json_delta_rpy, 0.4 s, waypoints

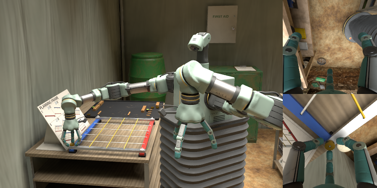R 611 -396 58, 0 0 -100, 29 96 0, 37, tips 0 -27 146, 23 14 147, -23 12 146. L 383 417 327, 0 0 -100, 0 -100 0, 142, tips 0 82 147, 71 -41 147, -71 -41 147. Base. Camera 904 1160 743, -41 -87 -26, -90 43 -2

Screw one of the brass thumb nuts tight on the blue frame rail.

{"right": {"position": {"x": -0.1, "y": -0.1, "z": -0.9}, "rotation": {"roll": 0.0, "pitch": 0.1, "yaw": 14.5}, "grip": 0.06, "thumb": {"thumb_x": 0.0, "thumb_y": 10.5, "thumb_z": -2.7}, "index": {"index_x": -11.6, "index_y": -6.7, "index_z": -3.7}, "middle": {"middle_x": 11.1, "middle_y": -5.0, "middle_z": -3.4}}, "left": {"position": {"x": 0.2, "y": -0.3, "z": 0.0}, "rotation": {"roll": 0.0, "pitch": -0.1, "yaw": 0.0}}, "base": {"forward": 0.2, "left": 0.3, "turn_left": 0.0}}
